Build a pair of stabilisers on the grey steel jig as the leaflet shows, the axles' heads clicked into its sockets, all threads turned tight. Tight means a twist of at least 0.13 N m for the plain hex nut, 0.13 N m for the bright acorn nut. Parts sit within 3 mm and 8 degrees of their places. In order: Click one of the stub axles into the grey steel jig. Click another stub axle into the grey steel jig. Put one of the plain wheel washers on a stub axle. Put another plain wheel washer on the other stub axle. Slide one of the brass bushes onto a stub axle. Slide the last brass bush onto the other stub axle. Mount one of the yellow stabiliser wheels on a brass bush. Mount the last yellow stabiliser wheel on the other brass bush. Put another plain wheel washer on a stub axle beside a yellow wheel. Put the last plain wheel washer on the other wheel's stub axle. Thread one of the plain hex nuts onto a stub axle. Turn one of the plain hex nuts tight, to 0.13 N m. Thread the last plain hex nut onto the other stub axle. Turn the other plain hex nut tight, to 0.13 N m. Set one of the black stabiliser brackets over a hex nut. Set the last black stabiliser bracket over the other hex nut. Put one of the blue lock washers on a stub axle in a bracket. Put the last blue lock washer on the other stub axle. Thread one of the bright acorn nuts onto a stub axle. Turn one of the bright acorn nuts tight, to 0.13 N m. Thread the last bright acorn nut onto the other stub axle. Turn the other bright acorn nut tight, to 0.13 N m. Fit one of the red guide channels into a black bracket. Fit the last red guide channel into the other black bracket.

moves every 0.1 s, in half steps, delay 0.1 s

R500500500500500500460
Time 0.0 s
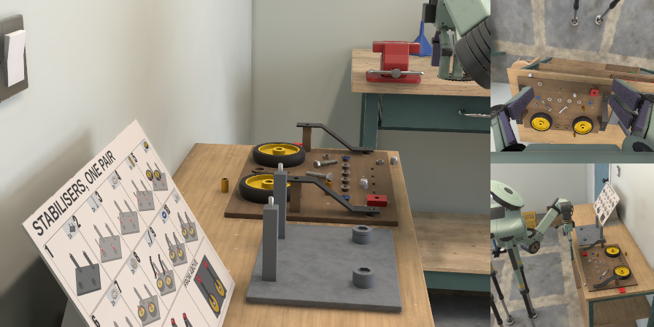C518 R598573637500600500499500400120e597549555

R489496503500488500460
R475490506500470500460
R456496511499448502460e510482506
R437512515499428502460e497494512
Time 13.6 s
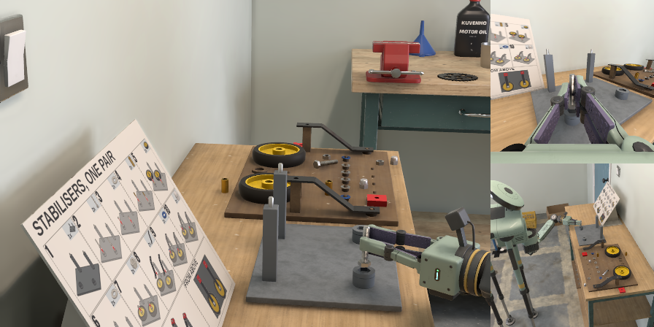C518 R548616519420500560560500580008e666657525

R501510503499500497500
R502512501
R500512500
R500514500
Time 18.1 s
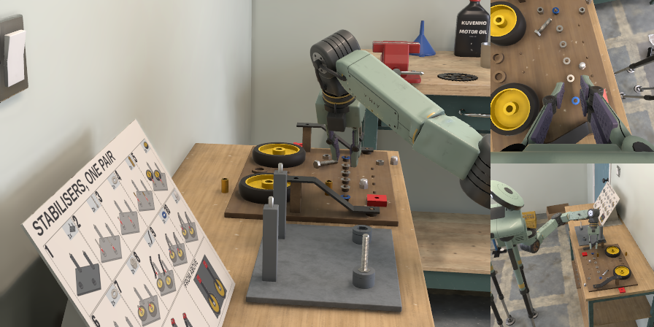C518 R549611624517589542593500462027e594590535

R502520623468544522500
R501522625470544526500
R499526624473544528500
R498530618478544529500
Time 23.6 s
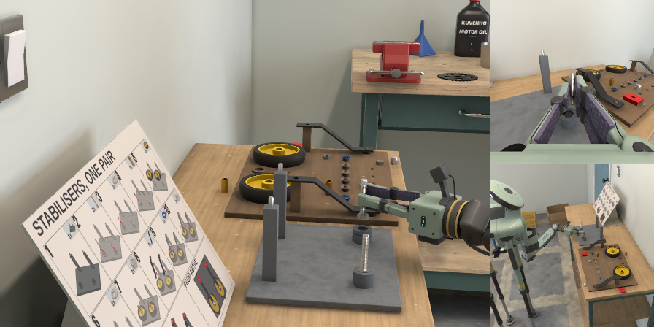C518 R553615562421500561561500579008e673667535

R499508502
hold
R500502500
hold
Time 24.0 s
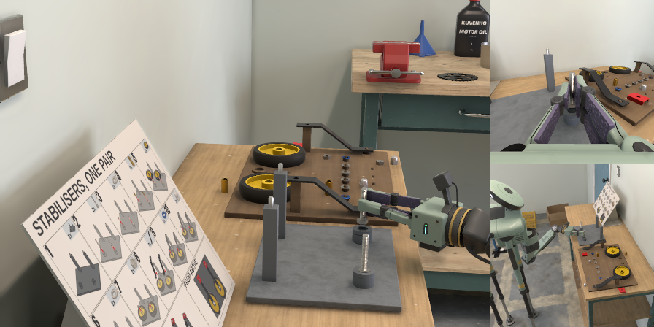C518 R553617562420499560560500580008e674670540

hold
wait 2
R500506500498500499500
R500514500497500498500
R500516500
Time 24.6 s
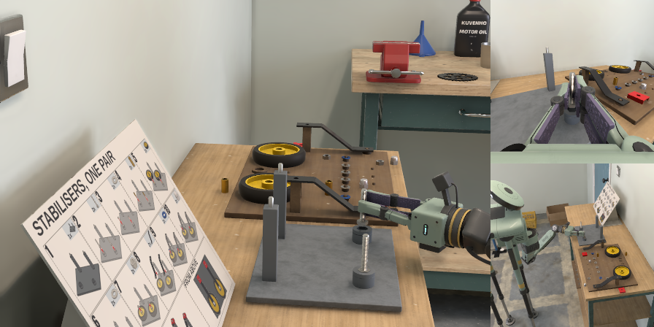C518 R553618561420501560560500580008e674669539

R500512500
R500512500
R500516500
R500518500
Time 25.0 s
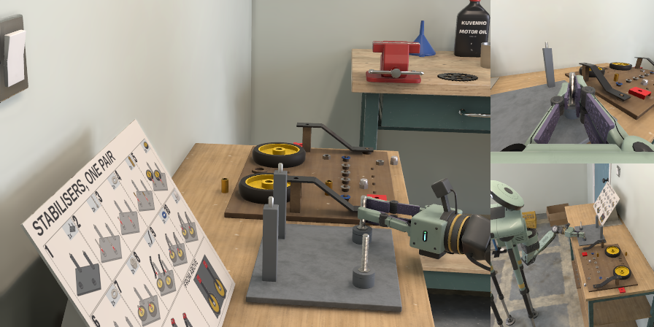C518 R553620561420501560560501580008e675671541

R497524501499502497500
R497524501
hold
hold
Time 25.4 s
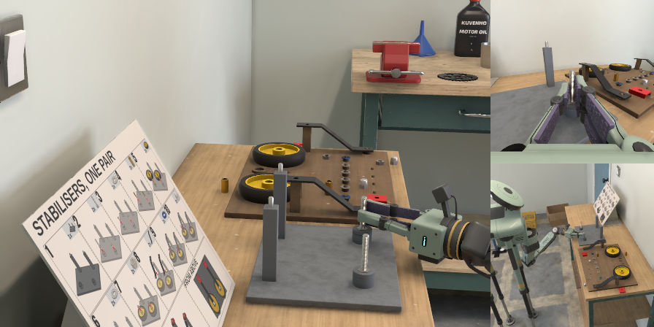C518 R553622562420499560560500580009e675672544

hold
R500510500
R500504500
R500498500
R500492500
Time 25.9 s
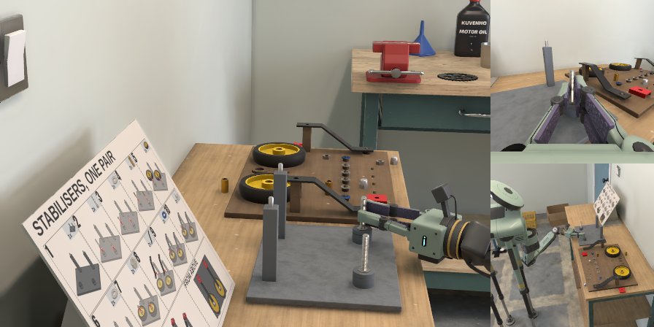C518 R553622562420499560560500580008e675672543

hold
R500492500
hold
hold
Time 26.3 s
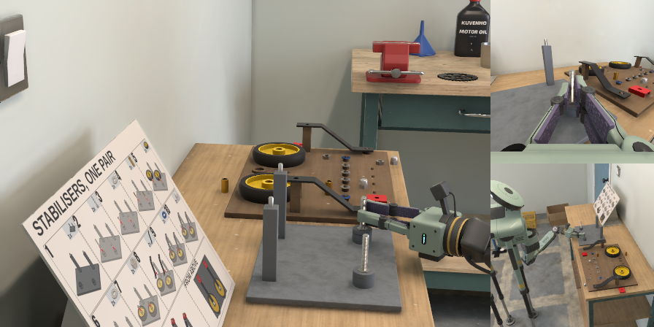C518 R553621562421502561561500579008e675671541

R500496500502498501519
R500498500
R500500500
R500500500
R500476500
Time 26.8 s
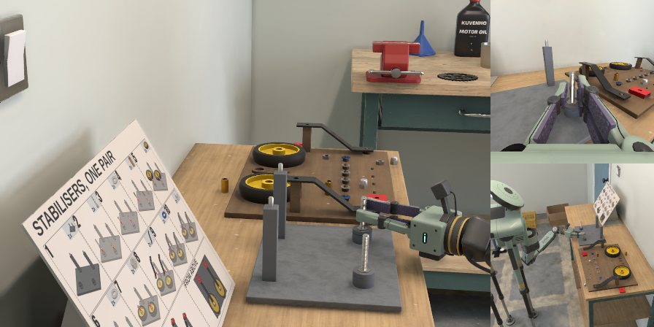C518 R553621562420501560560500580020e675671542

R500448500
R500430500
R499428506497504498500e483442431
R494444541491518485500
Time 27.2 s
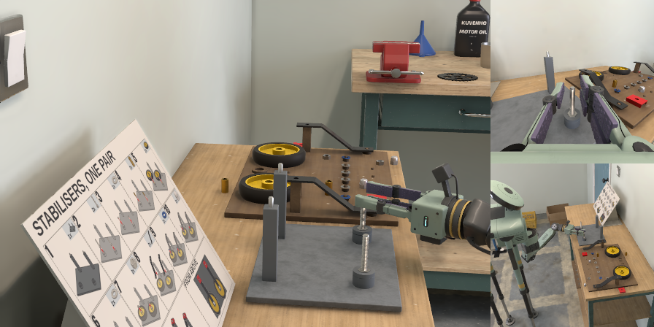C518 R553612561420502560560500580027e674666534

R489466580482534468500
R489486603473544456500
R496498610465550450500
R502506600459548452500
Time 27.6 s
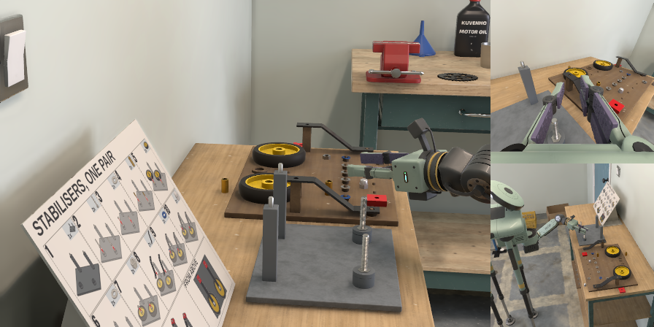C518 R551604576438526574575494565027e660641514

R508510591453544455500
R507514584445540459500
R504518578439538465500
R500522577434534474500
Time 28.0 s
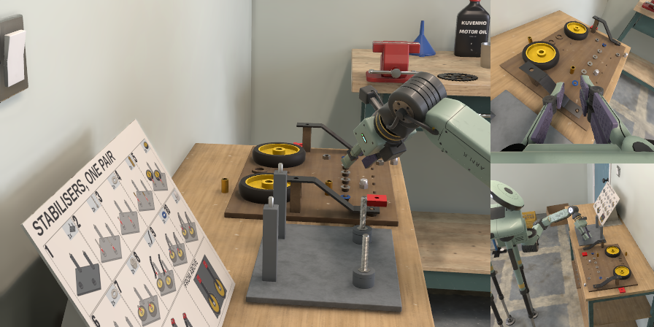C518 R551606596480566572589483541027e631607509

R497526582429530482500
R497532597424526494500
R497538601429522506500
R502544593442516511500
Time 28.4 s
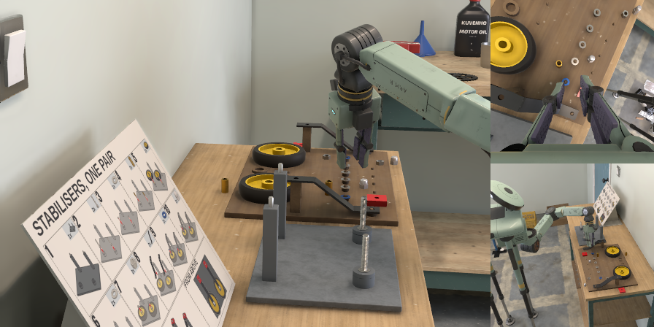C518 R550611614505595532595485529027e603578528

R505544569461510514500
R504532535482506510500
R501518510
R500508500
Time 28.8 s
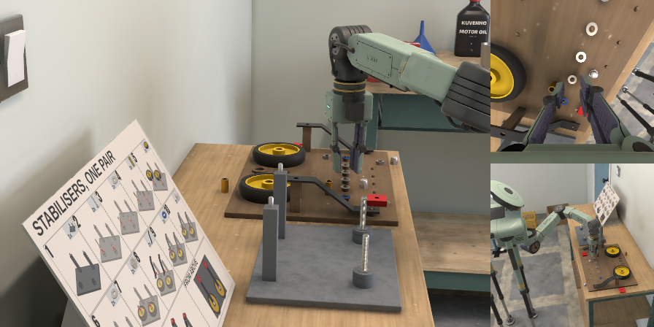C518 R551619629500600499598500522027e591566549

hold
hold
hold
hold
hold
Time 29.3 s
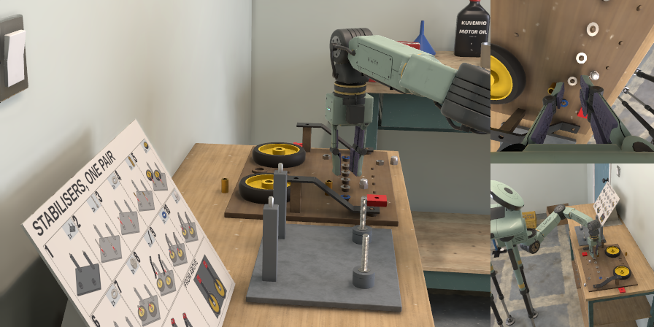C518 R551620629500600500598500522027e591567548

hold
R500508500498498499500
R498516499
R498532499
R500544500
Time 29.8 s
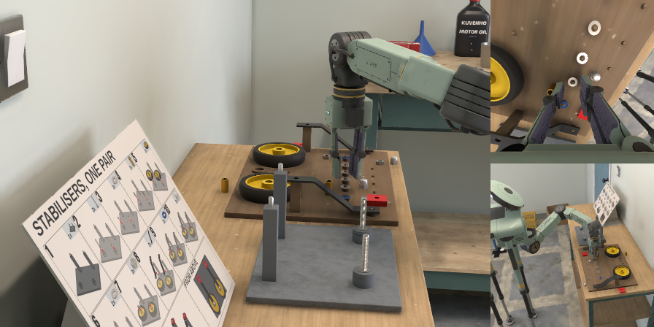C518 R550623629500600499597500523027e591567548

R500536500
R500518500500500500486
R500506500
hold
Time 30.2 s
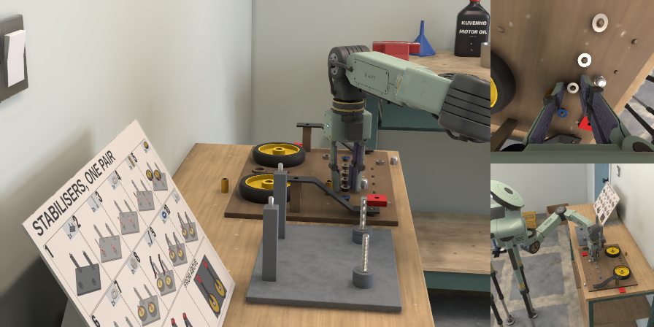C518 R551629629500600499597500523026e590570548

R500500500
hold
hold
R500500500500500500495
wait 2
R500496500
